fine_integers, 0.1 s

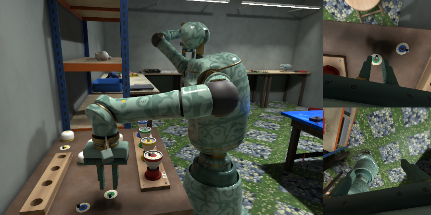R 91 -520 337, 0 1 -100, -68 -73 -1, 110. L 479 531 50, 0 0 -100, 100 1 0, 24. Base. Camera 357 1023 411, -4 -96 -27, -100 4 2
9116,-52007,33669,-29139,11499,-1,11000,47855,53091,4984,-22091,-22289,-33,2443,0,0,0

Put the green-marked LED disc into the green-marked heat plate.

9148,-52003,33665,-29139,11500,4,11000,47829,53022,3432,-22113,-22262,-31,2443,2,12,3
